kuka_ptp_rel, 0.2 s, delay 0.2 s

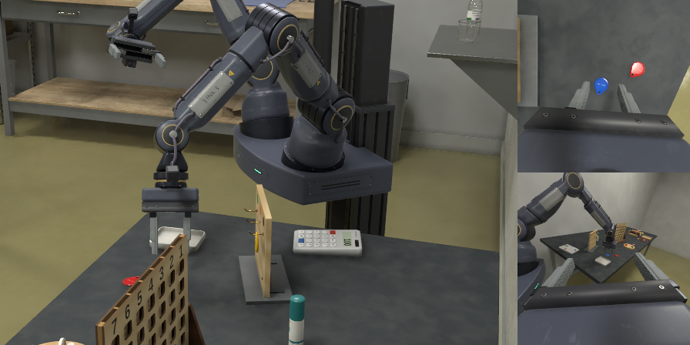R joints 21 22 10 104 62 81 39, 441 -105 1103, 4 100 -7, 97 -3 25, 110. L joints 15 41 -8 82 -50 42 82, 549 476 848, 15 40 -90, 94 -35 0, 50. Torso joints 476. Camera 970 1851 1543, -38 -86 -35, -92 40 2

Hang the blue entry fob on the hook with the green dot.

L: PTP_REL {A1 0.71, A2 1.21, A3 -0.43, A4 -0.33, A5 -0.25, A6 -1.35, A7 0.13}
